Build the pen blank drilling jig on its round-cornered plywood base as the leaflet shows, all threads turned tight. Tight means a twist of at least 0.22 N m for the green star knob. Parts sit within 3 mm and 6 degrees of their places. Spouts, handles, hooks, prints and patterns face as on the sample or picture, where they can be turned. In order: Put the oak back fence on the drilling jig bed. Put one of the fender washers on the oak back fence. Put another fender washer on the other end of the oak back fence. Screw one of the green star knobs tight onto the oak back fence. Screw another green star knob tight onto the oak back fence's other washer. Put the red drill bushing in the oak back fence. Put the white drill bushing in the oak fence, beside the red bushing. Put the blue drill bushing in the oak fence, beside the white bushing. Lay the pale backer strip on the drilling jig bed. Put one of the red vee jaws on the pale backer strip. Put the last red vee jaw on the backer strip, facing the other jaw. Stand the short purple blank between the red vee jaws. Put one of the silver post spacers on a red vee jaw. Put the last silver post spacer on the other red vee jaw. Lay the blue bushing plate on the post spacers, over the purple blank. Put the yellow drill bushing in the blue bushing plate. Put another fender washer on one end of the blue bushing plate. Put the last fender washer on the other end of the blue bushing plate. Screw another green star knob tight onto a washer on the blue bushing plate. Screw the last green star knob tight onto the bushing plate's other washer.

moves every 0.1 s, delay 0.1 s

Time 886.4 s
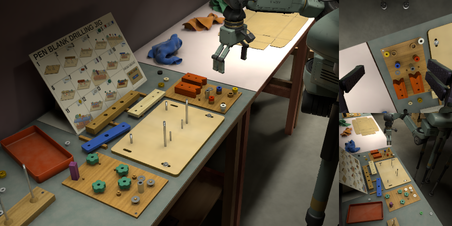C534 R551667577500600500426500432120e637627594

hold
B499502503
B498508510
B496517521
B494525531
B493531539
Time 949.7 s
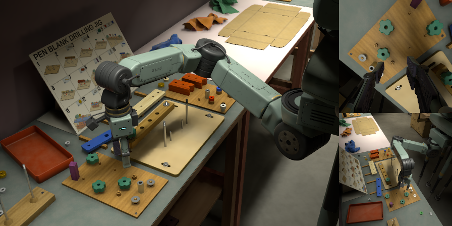C534 R466679467500600500461500592049e525638532

R500511485499480500500e495497494
R500508493500490500500e497501497
hold
hold
hold
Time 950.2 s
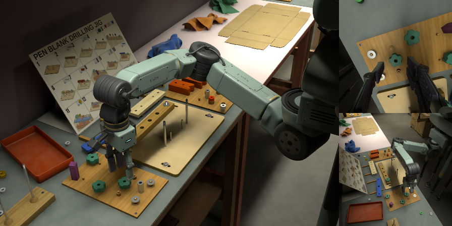C534 R466683459500600500432500573049e522638528

R500507501
R500515500
R501520500
R500520500
R500516500
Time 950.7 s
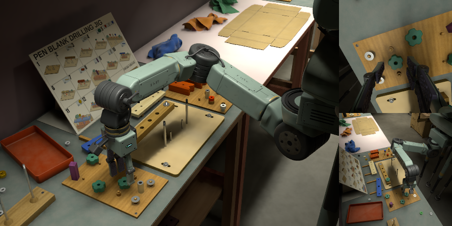C534 R466688460500600500432500573049e522641529

R500511500
R500505500
hold
hold
R500500500500500500460
R500500500500500500460
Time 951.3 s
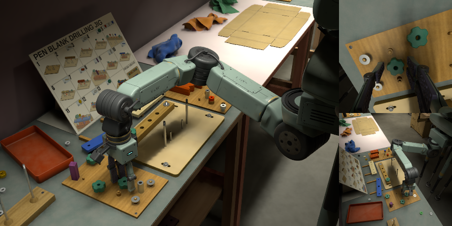C534 R466693460500600500432500573049e522643530

R500500500500500500460
R500500500500500500460
R500500500500500500463
hold
hold
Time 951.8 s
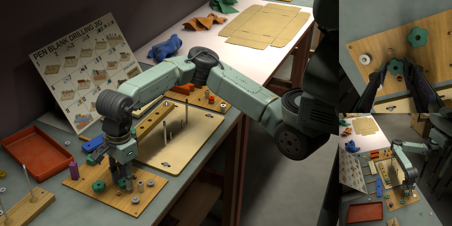C534 R466693460500600500432500573034e522643530

hold
R500495500
R500485500
R501472503500498500500
R502462507500495500500
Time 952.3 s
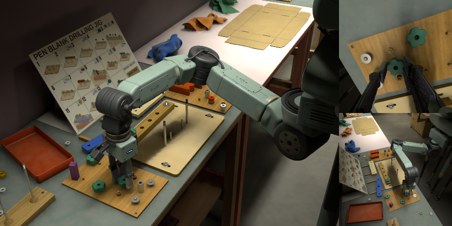C534 R466690460500600500432500573034e522642530

R505459517500489500500
R509463529500480500500
R512472540500473500500e525493520
R513485546500469499500e530495523
R514493550500467499500e535495524
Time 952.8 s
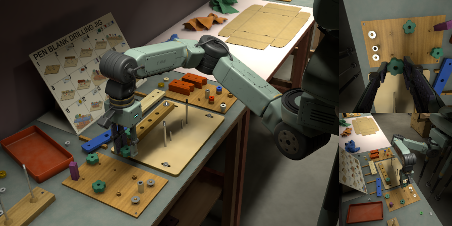C534 R470671472499600500414500551034e530635535

R515496550500466499500e536497523
R515497551501465500500e537497521
R515498551501465500500e535500519
R515498551500465500500e536499516
R515497549500466500500e535500514
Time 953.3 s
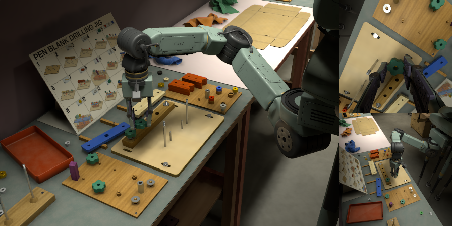C534 R477669499500600500401500490034e549634547

R515497550501466500500e533498511
R515497551501465500500e531499509
R514498550500466499500e528498506
R515498551500465500500e526498505
R515499551501465500500e526498504
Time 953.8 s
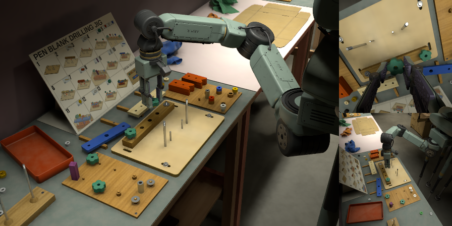C534 R485667526500600499426500433034e567634553

R515503551501465500500e524500504
R513512545501469500500e518510506
R511524539500473500500e515519508
R508530527500481500500
R504528512501491500500
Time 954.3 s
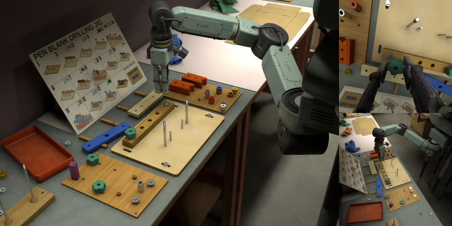C534 R492672552500600499476500403034e578638557

R501519503501497500500
R500508500
hold
hold
hold
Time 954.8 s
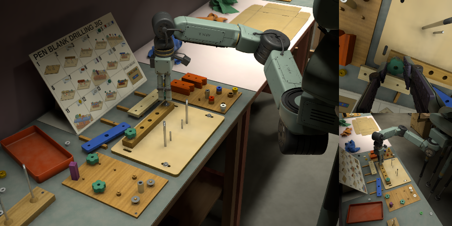C534 R493681555500600500484500401034e581643558

hold
R499504500
R499507500
R499508500
R500506500
R500506500
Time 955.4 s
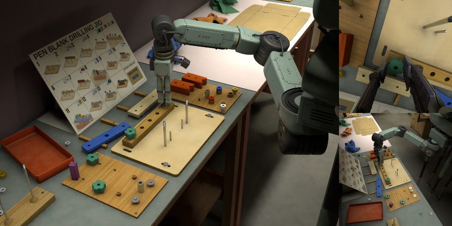C534 R493683555500600500484500401034e580644558

R500506500500504500500
R500504500500523500500
R500502500500544500500
R500502500500554500500
R500502500500557500500
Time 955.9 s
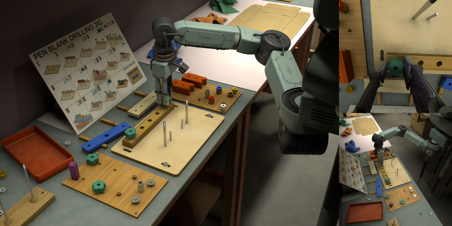C534 R493685555500600500444500417034e581643558

R500502500500557500500
R500502500500557500500
R500502500500556500500
R500502500500557500500
R500502500500558499500
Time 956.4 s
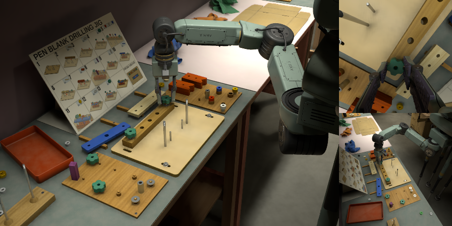C534 R493685555500600500400500506034e583637557

R500502500500557499500
R500502500500556500500e500495498
R500502500500557499500
R500502500500558499500e499496498
R500502500500557500500e499503501
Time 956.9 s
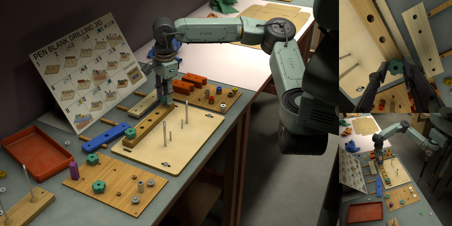C534 R493685555500600500456500590034e583632555

R500502500500557500500
R499502500500557500500e499504502
R499502500500556500500
R499502500499557500500e499498499
R500502500500556500500e499503501
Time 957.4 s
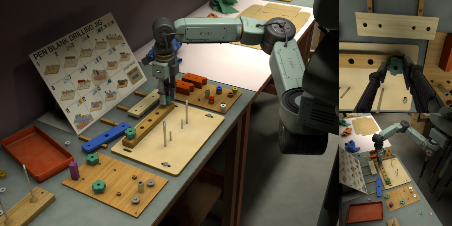C534 R493685555500600500556500583034e583632555

R499502500500556500500
R499502500499556500500e499504502
R499502500500557500500e499503501
R499502500500556500500e500499499
R500502500500553500500e500503501
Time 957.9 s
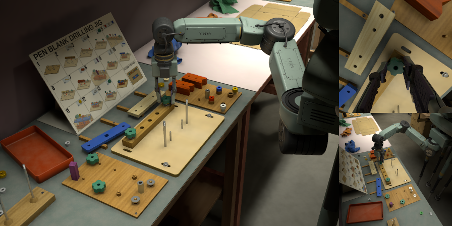C534 R493685555500600500600500493034e583632555

R500502500500534500500
hold
R500502500500502500500
hold
hold
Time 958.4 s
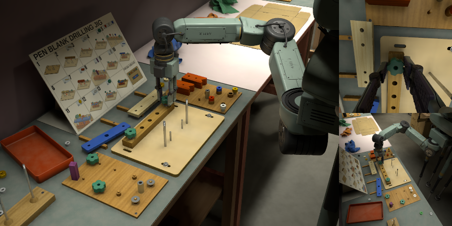C534 R493685555500600500589500454034e583632555

R500502500500499500511
hold
hold
R500499500
R500499500500496500500
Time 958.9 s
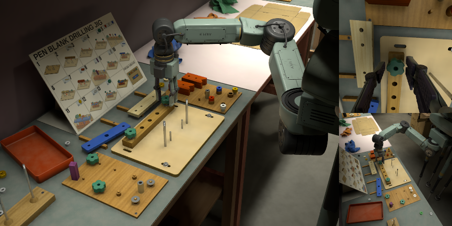C534 R493686555500600500589500454045e583632555

R500499500500477500500
R500500500500456500500
R500500500500447500500
R499500500500444500500e497516505
R500500499500444500500
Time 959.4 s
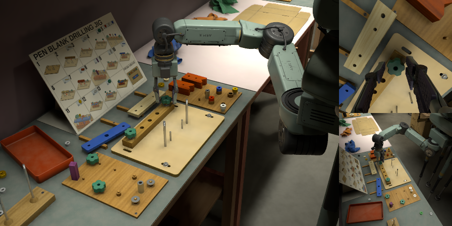C534 R493685555500600500599500517045e583636556

R500500499500444500500
R500499500500444500500
R500499500500444500500e500500500
R501500500500444500500
R501500500500443500500
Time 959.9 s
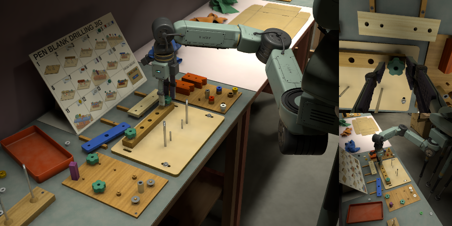C534 R493685555500600500534500594045e582641558

R500501500500444500500e501496499
R500500500500445500500
R501499500500444500500
R500500500500444500500e500500500
R500501501500444500500e501493498
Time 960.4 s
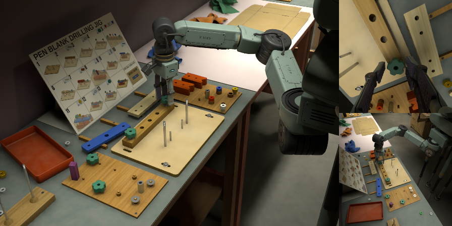C534 R493685555500600500435500576045e582643558

R501500500500444500500
R500500501500444500500e499504501
R500500501500445500500e500496499
R500500500500444500500
R500500500500443500500
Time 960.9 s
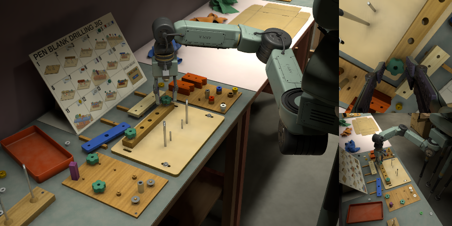C534 R493685555500600500402500482045e582641558

R499500500500445500500e500496499
R500500500500444500500
R501499500500444500500
R500501501500448500500e498508502
R499501501500467500500
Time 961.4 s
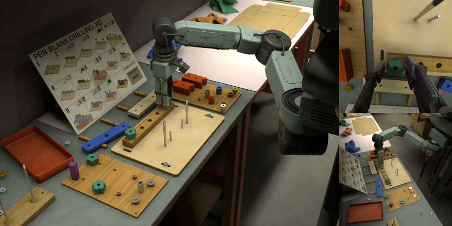C534 R493685555500600500465500406045e582643558

hold
hold
hold
R500500500500500500460
R500500500500500500460
R500500500500500500460
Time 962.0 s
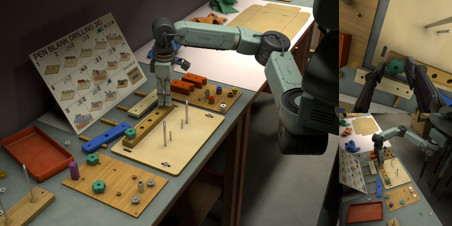C534 R493685555500600500484500401044e581644558

R500500500500500500461
hold
hold
hold
hold
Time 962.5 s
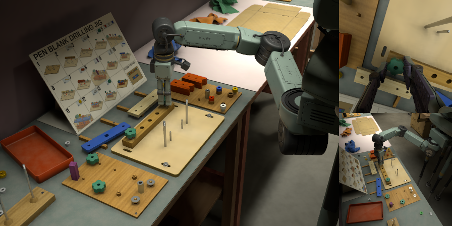C534 R493685555500600500484500401034e581644558

R500500500500513500500
R500500500500535500500
R501500500500551500500
R501500500500555500500
R500500500500556500500
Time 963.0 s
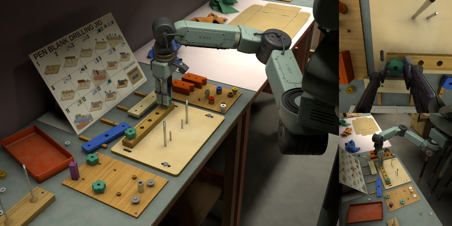C534 R493685555500600500443500418034e582642558

R500500500500556500500
R500500499500555500500
R500500499500555500500
R500500499500556499500
R500500499500557499500
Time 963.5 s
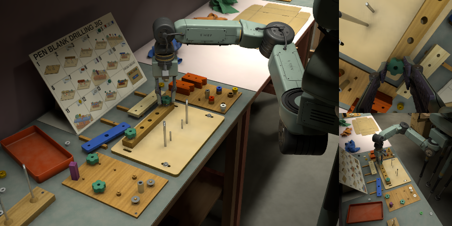C534 R493685555500600500400500507034e583635556

R500500499500557500500e500497499
R500500500500556500500
R499500500500555500500e498503501
R499500500500556500500
R499500500500557500500e499499500
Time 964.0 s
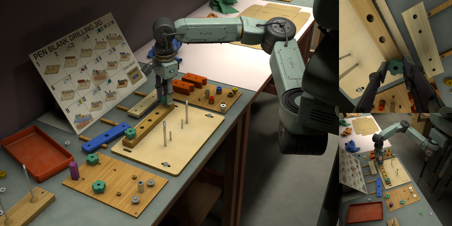C534 R493685555500600500456500590034e583632555

R499500500500556500500e499502501
R499500500500556500500
R499500500500556500500e499503501
R499500500500555500500
R499500500500555500500e499498499
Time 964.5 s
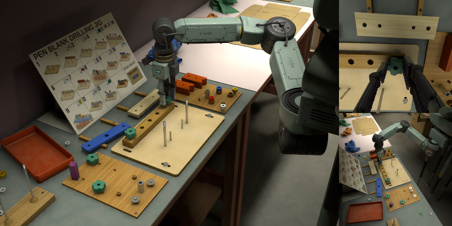C534 R493685555500600500557500582034e583632555

R499500501500557500500e499503501
R499500501500556500500
R500500501500556500500e500502501
R500500501500556500500
R500500501500543500500e500496498
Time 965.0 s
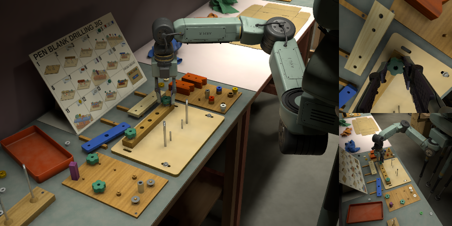C534 R493685555500600500600500492034e583632555

R500500500500522500500
hold
hold
R500500500500500500511
hold
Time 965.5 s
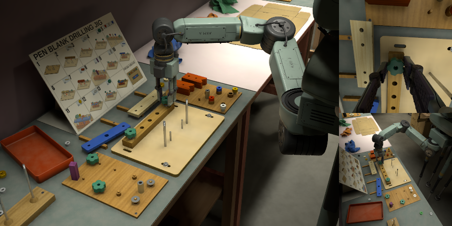C534 R493685555500600500589500454034e583631554

hold
hold
R500500500500496500500
R500500500500477500500
R500500500500456500500
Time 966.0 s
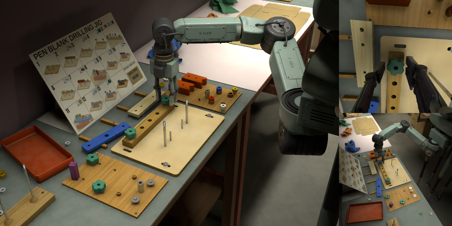C534 R493685555500600500590500456045e583631554

R500500500500446500500
R500500500500445500500
R500500499500444500500
R500500499500444500500
R500500500500444500500
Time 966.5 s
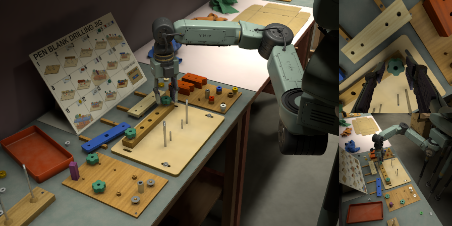C534 R493685555500600500588500547045e582638557

R500500500500443500500
R501500500500444500500e500502501
R500500500500445500500
R500500500500443500500
R500501500500443500500e500500500
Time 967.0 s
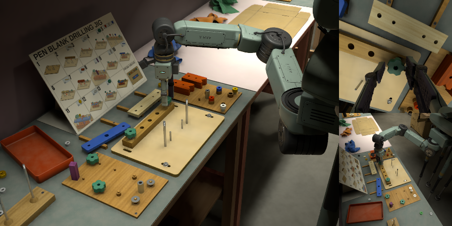C534 R493685555500600500504500600045e582641558

R501500500500444500500e502493498
R501499500500444500500
R500500501500444500500e499504501
R500501501500444500500e500496499
R500500500500444500500
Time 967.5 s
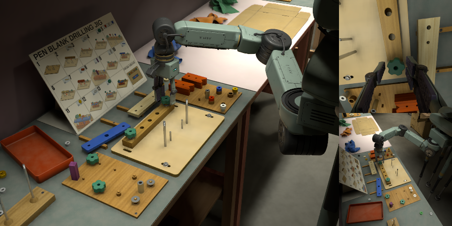C534 R493685555500600500415500553045e582642558

R500499500500444500500
R500500501500443500500e500496499
R500501500500444500500
R500499500500445500500
R499500500500444500500e498504501
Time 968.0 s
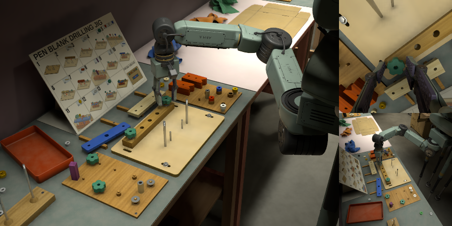C534 R493685555500600500412500453045e582642558

R500501501500444500500e501495499
R501500500500448500500
R500500500500467500500
R499500500500489500500
R500500500
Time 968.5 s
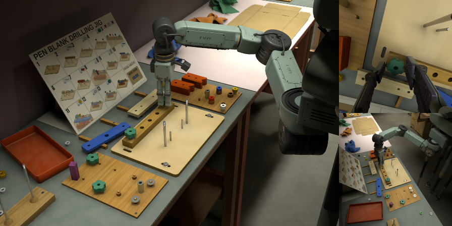C534 R493685555500600500482500402045e582643558

hold
R500500500500500500460
R500500500500500500460
R500500500500500500460
R500500500500500500462
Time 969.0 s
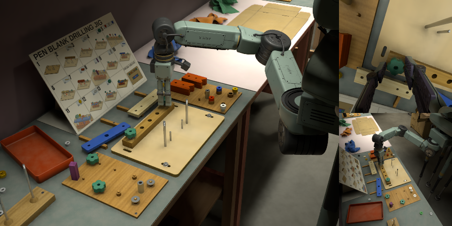C534 R493685555500600500484500401038e581643558

hold
hold
hold
hold
R500500500500504500500
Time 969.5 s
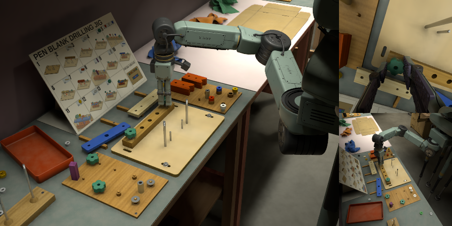C534 R493685555500600500484500401034e581643558

R500500500500523500500
R500500500500544500500e503488497
R500500500500554500500
R500500500500556500500
R500500500500557500500
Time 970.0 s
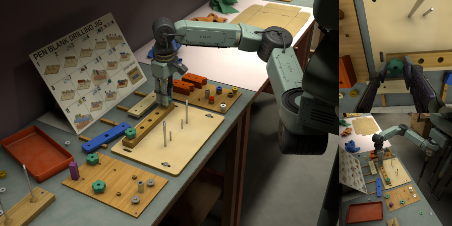C534 R493685555500600500436500423034e582639557

R500500500500556499500
R500500500500556499500
R500500500500556500500
R500500500500556500500e500495498
R500500500500556499500
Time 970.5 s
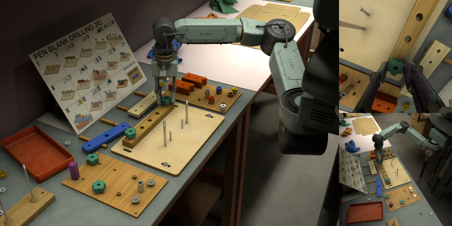C534 R493685555500600500402500518034e583632555

R500500500500556499500e499503501
R500500500500556500500
R500500500500556500500e499498499
R500500500500556499500e498503501
R500500500500557500500
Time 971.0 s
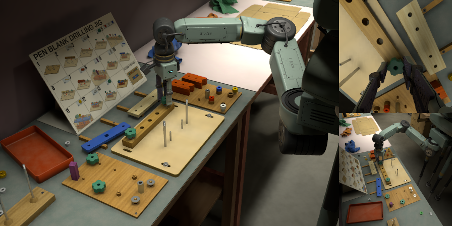C534 R493685555500600500466500594034e584631555

R500500500500556500500e499502501
R500500500499556500500
R500500500500555500500e499498499
R500500500500555500500e499503501
R500500500500557500500
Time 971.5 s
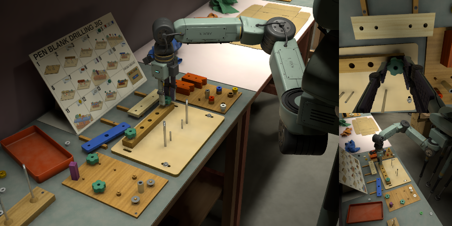C534 R493685555500600500564500577034e583631555

R500500500500557500500e499503501
R500500500500557500500
R500500500500555500500e500497499
R500500500500552500500e500504502
R500500500500533500500
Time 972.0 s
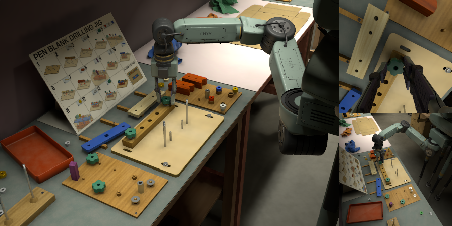C534 R493685555500600500598500482034e583631555

hold
R500500500500502500500
hold
R500500500500500500511
hold
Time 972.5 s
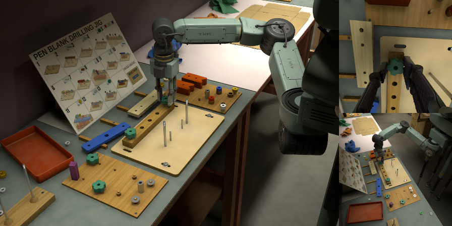C534 R493686555500600500589500454034e583632555

hold
hold
R500500500500496500500
R500500500500477500500
R500500500500456500500
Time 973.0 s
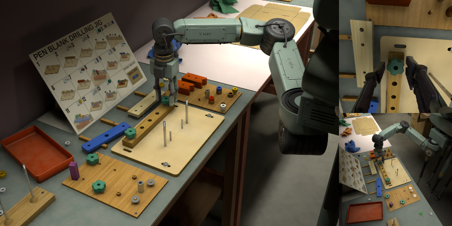C534 R493685555500600500590500456045e583632555

R500500500500446500500
R500500499500444500500
R500500499500444500500e497517505
R500500500500444500500
R500501500499445500500
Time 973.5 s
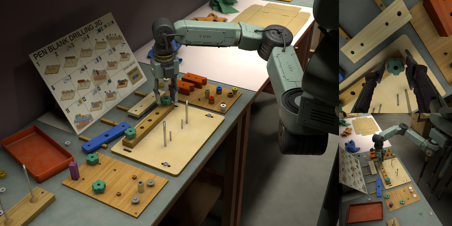C534 R493685555500600500588500548045e582640557

R500500500500444500500e500499500
R500500500500444500500
R501500500500444500500
R500501500500444500500e501498499
R500500500500445500500e502493498
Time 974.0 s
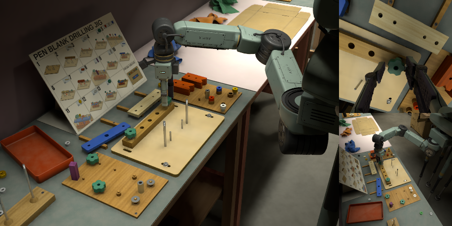C534 R493685555500600500502500600045e581643558

R501499500500445500500
R500500500500445500500e501499500
R500501500500443500500e501495499
R501499501500444500500
R500500501500444500500e499505501
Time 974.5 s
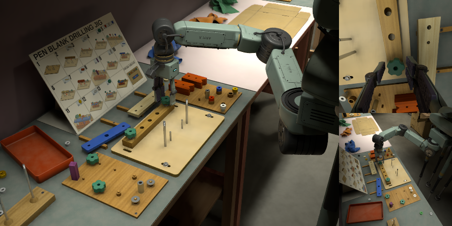C534 R493686555500600500415500553045e582641558

R499501501500444500500e500497499
R500500500500444500500
R501499500500444500500
R500500500500444500500e500497499
R499501500500445500500
